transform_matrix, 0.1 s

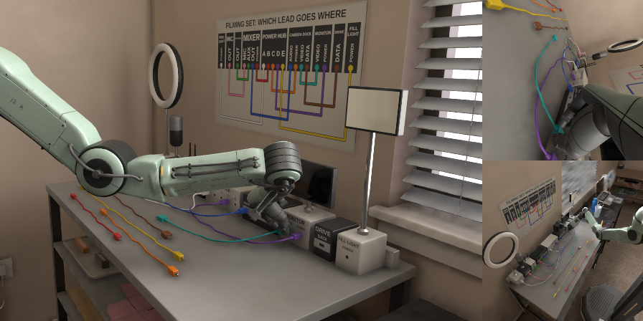R 731 -193 845, 55 11 -83, -12 99 5, 4, tips 20 39 148, 21 71 150, 8 54 75, -13 52 67. Base. Camera 209 -1006 1217, 44 87 -22, 89 -45 3
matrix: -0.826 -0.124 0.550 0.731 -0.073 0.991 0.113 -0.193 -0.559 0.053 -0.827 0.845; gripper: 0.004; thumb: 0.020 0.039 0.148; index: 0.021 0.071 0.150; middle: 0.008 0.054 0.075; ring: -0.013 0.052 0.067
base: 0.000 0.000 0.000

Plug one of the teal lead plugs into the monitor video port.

matrix: -0.823 -0.123 0.554 0.736 -0.072 0.991 0.113 -0.192 -0.563 0.053 -0.825 0.844; gripper: 0.000; thumb: 0.022 0.069 0.136; index: 0.027 0.041 0.137
